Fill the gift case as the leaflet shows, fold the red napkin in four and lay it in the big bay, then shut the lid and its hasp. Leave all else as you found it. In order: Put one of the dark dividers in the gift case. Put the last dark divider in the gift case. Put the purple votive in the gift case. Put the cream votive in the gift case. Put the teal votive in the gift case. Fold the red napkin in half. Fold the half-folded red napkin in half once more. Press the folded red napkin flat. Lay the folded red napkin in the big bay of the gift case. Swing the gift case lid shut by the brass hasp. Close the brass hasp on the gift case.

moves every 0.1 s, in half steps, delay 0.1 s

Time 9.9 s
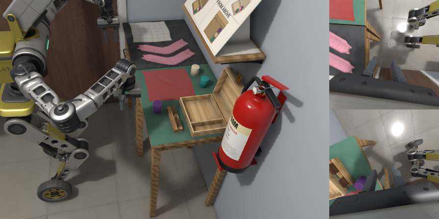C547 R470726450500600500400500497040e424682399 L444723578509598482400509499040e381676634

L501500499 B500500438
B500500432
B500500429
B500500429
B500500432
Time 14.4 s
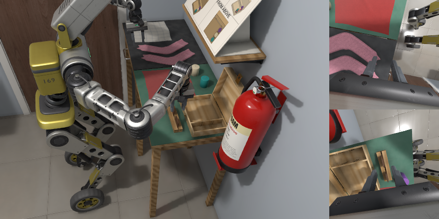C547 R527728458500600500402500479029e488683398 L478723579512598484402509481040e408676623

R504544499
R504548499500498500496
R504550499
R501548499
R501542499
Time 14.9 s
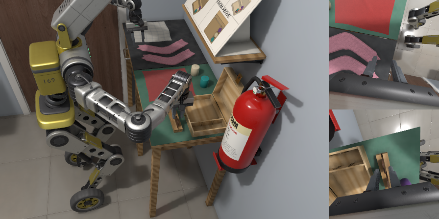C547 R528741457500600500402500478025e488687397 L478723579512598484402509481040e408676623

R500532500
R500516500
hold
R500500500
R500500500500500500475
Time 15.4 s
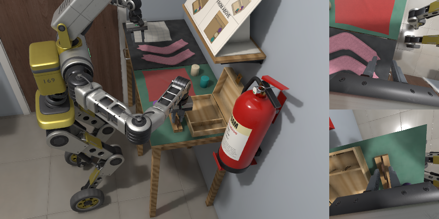C547 R528744457500600500402500478024e488688397 L478723579512598484402509481040e408676623

hold
hold
hold
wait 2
R500484500
R503466500
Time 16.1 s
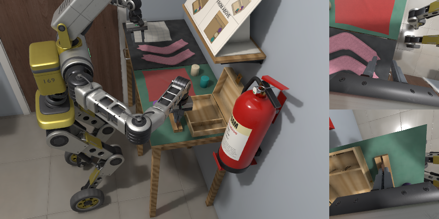C547 R528743457500600500402500478003e488688397 L478723579512598484402509481040e408676623

R510452499
R523448498
R550466497
R575490498
R586504496
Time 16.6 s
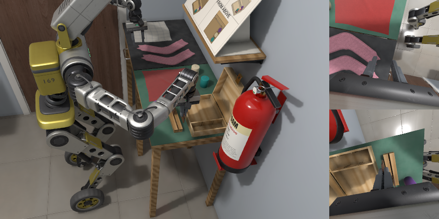C547 R538734457499600500402499478003e492685402 L477723579512598484402509481040e408676623

R588506494
R585506494e529492552 Le500500500
R585506494501502499500
R585504494
R581506495
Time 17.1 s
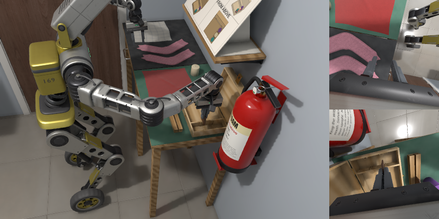C547 R564735455499600501402499479003e500684418 L478723579512598484402509481040e408676623

R560504496
R537502498
R518500499
R507500499
hold
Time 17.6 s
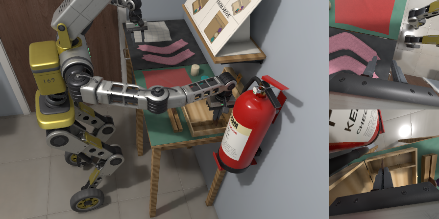C547 R571735455500600501402500479003e504684430 L478723579512598484402509481040e408676623

hold
hold
R501508501
R501516501499498499500
R499518501
R499518499
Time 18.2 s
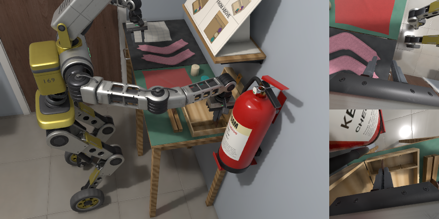C547 R571738455501600500402500478003e503685429 L478723579512598484402509481040e408676623

R500522500
R500528500
R500528500
R500524500
R500514500
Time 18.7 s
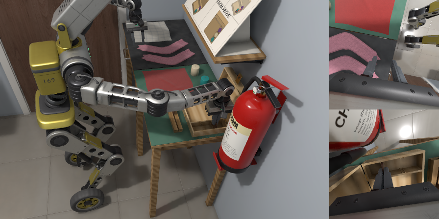C547 R571745455500600500402500478003e503688429 L478723579512598484402509481040e408676623

hold
hold
R501502501500500500513
hold
hold
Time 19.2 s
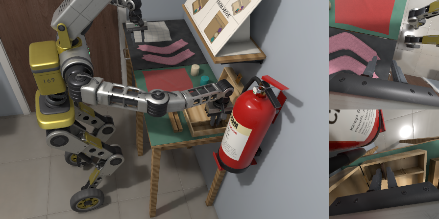C547 R571745455500600500402500478016e503689430 L478723579512598484402509481040e408676623

hold
R500490500500500500503
R500476500
R491462503500500500504
R478456509
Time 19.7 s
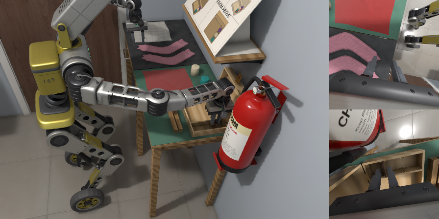C547 R570741455500600500402500478023e503687428 L478723579512598484402509481040e408676623

R457464518
R430482530
R412494538
R405496542
R402496542500500503503
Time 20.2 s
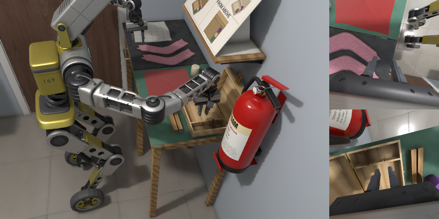C547 R551735464501600500402501478023e499685414 L478723579512598484402509481040e408676623

R402496542
R405496542
R412498541
R428498532
R451500521
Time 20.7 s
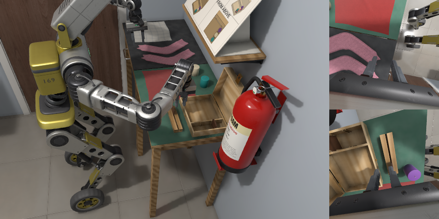C547 R527734474501600499402501478026e496685410 L478723579512598484402509481040e408676623

R473500512
R489500505
R497500503
hold
hold
R500514500
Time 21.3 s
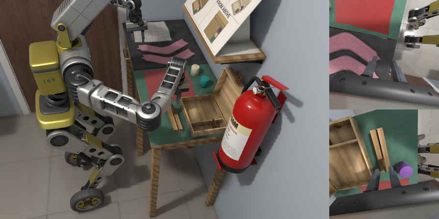C547 R524734476500600500402500478026e496685410 L478723579512598484402509481040e408676623

R499526501501502501500
R500536500
R500538500e497508494
R500534500
R501524501
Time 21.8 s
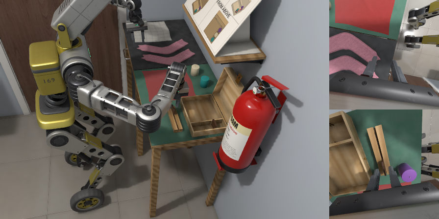C547 R524742476499600500402499479026e496688409 L478723579512598484402509481040e408676623

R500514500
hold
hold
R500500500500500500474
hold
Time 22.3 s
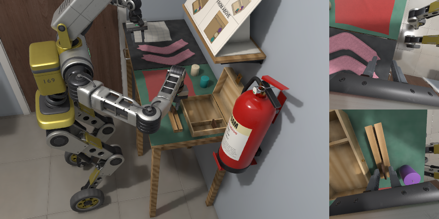C547 R524744476499600500402499479024e496689409 L478723579512598484402509481040e408676623

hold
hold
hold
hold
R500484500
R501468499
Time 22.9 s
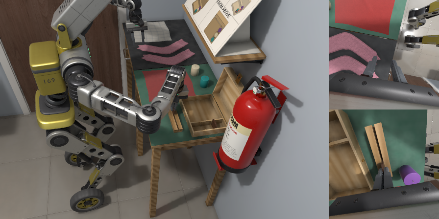C547 R524743476499600500402499479003e496688409 L478723579512598484402509481040e408676623

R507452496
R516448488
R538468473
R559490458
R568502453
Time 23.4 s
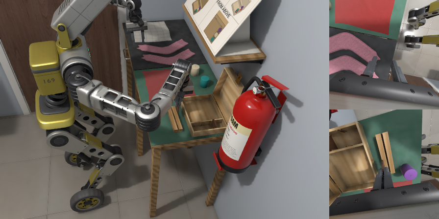C547 R534734469499600500402499479003e496685408 L478723579512598484402509481040e408676623

R569504451
R569504451500500497500
R568504450
R565504453
R559504458
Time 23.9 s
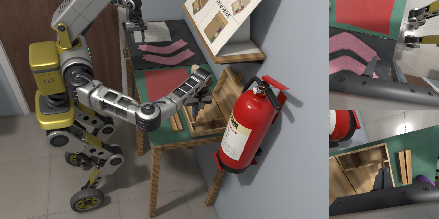C547 R552735456499600501402500479003e496686410 L478723579512598484402509481040e408676623

R545504469
R529502481
R513502491
R506500497
hold
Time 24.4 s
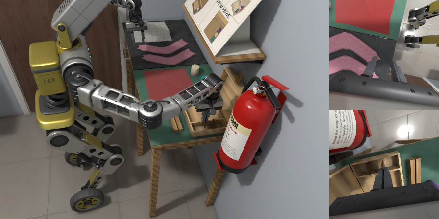C547 R558735452500600500402500479003e498686412 L478723579512598484402509481040e408676623

hold
R500500500
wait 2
R500508500500498500500
R499514499
R499518499
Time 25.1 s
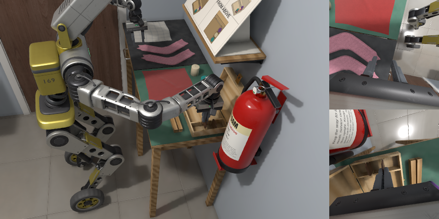C547 R558737452500600500402500478003e498686412 L478723579512598484402509481040e408676623

R500518500
R500522500
R500528500
R500528500
R500524500
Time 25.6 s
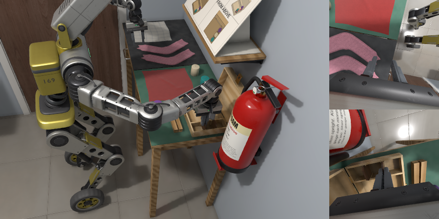C547 R558744452500600500402500478003e498689412 L478723579512598484402509481040e408676623

R500514500
hold
hold
R500502500500500500513
hold
hold
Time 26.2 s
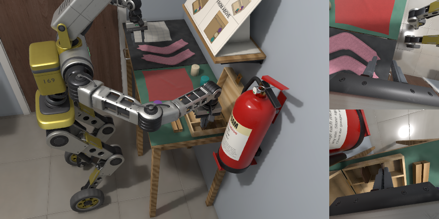C547 R558745452500600500402500478016e497690412 L478723579512598484402509481040e408676623

hold
R500490500500500500503
R500474500
R493462504499496499507
R478458512496490498500
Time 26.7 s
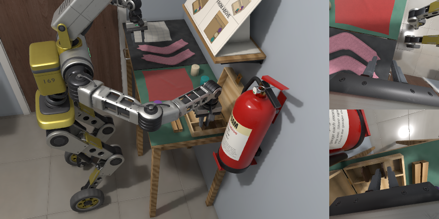C547 R557740452501600500403501477026e497688412 L478723579512598484402509481040e408676623

R455464525493482496508e491478481 Le500500500
R429480539489470491500
R412490547486462491509
R409494549486460491500
R408494551486460491509
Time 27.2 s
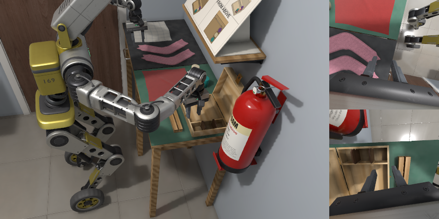C547 R538735463510599491414504450043e495684406 L478723579512598484402509481040e408676623

R408494551486458491500
R409494552486458491508
R409494552486460491500
R411494551486460491508
R418496547488464493500
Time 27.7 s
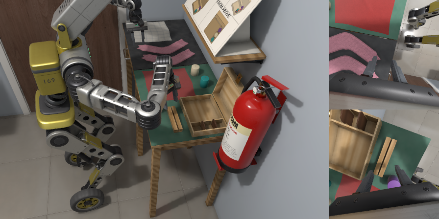C547 R513733476525596485440503420068e498682413 L478723579512598484402509481040e408676623

R435496539492472494500e518482546
R457498527494480497500e510466537
R475498515496488498500e505470523
hold
R499500501500500500503
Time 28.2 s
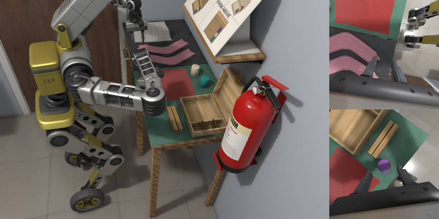C547 R502732483531594484454500411068e501677421 L477723579512598484402509481040e408677623

hold
hold
hold
hold
R503514497
R509530495500500503500
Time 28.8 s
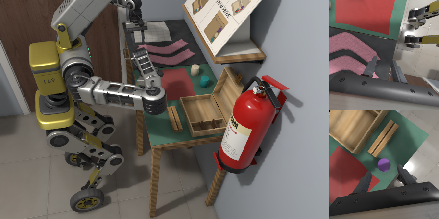C547 R503734482531594484454500411071e501677421 L477723579512598484402509481040e408677623

R514544492
R514548492
R513540493
R510530496
R506516497
